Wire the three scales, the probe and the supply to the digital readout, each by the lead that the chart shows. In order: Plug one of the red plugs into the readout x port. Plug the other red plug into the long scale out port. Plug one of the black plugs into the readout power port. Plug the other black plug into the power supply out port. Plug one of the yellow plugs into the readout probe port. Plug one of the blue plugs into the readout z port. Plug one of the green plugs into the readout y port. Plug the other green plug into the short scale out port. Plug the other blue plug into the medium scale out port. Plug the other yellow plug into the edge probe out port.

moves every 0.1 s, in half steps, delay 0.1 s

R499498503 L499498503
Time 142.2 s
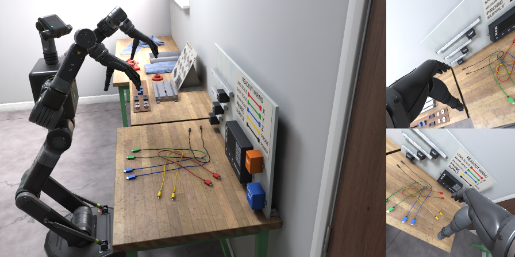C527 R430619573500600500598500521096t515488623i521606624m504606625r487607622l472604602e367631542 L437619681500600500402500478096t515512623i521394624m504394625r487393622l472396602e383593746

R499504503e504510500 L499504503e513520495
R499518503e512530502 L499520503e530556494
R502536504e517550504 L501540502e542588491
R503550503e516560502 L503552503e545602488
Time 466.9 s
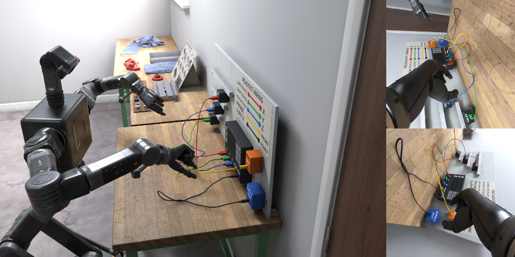C527 R495678514576565496505500600030t515516624i515578625m506544574r490540566l479539560e400648447 L457682657567570523468500595020t515478624i515429625m507456574r490459566l479461560e359668713

R405510452502522506500
R405510452500522506500
R405510452500520506500
R409510456502520506500
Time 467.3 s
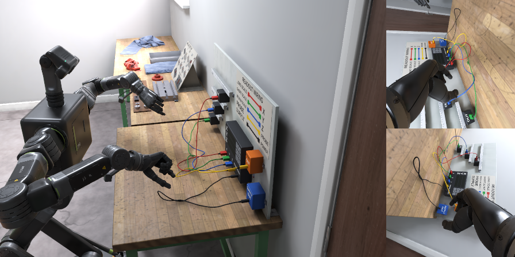C527 R475680504573567485521499598030t515516624i515578625m506544574r490540566l479539560e379653440 L457682657567570523468500595020t515478624i515429625m507456574r490459566l479461560e359668713

R417510458502520506500
R429508464500518506500
R445506473500512506500
R462506481500508504500
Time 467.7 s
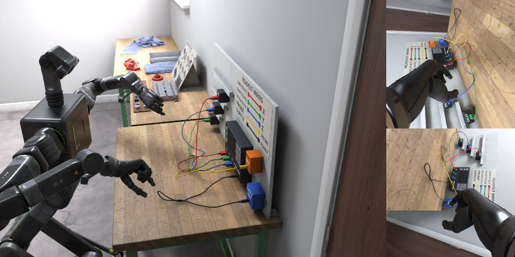C527 R458682496568569476533499594030t515516624i515578625m506544574r490540566l479539560e359659439 L456682657567570523468500595020t515478624i515429625m507456574r490459566l479461560e359668713

R482504488
hold
hold
hold
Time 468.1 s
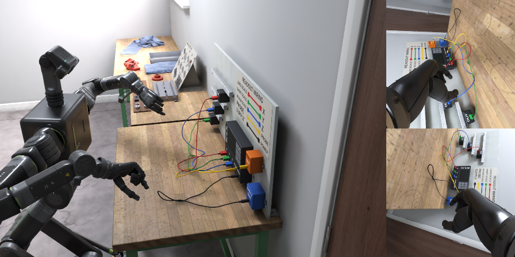C527 R454682494567570475536499593030t515516624i515578625m506544574r490540566l479539560e353661440 L456682657567570523468500595020t515478624i515429625m507456574r490459566l479461560e359668713

hold
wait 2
R506500502
hold
hold
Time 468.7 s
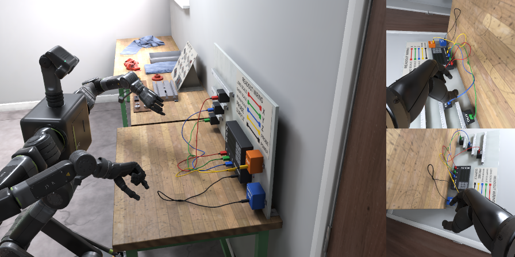C527 R454682494567570475536500593030t515516624i515578625m506544574r490540566l479539560e353661440 L456682657567570523468500595020t515478624i515429625m507456574r490459566l479461560e359668713

hold
hold
hold
hold
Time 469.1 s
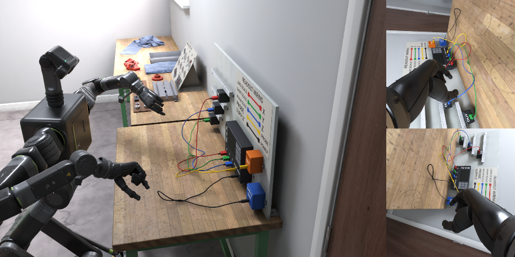C527 R454682494567570475536500593030t515516624i515578625m506544574r490540566l479539560e353661440 L456682657567570523468500595020t515478624i515429625m507456574r490459566l479461560e359668713

hold
hold
hold
hold
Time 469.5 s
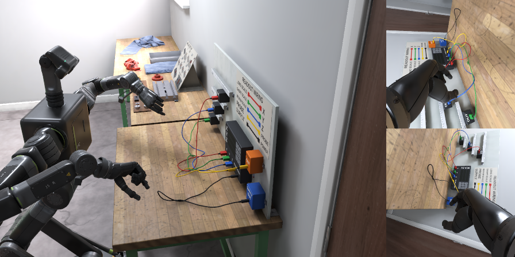C527 R454682494567570475536500593030t515516624i515578625m506544574r490540566l479539560e353661440 L456682657567570523468500595020t515478624i515429625m507456574r490459566l479461560e359668713

done
